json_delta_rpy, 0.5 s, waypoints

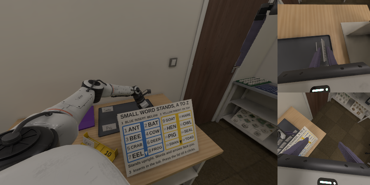R 562 35 521, 40 6 -91, 14 -99 0, 128. L 602 454 35, 39 -35 -85, -40 -90 19, 24. Base. Camera 129 68 588, 57 66 -50, 75 -66 0

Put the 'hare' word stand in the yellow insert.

{"left": {"position": {"x": 0.0, "y": 0.0, "z": 6.3}, "rotation": {"roll": 0.1, "pitch": 0.0, "yaw": 0.1}, "grip": 0.00}, "base": {"forward": -0.1, "left": 0.0, "turn_left": 0.0}}
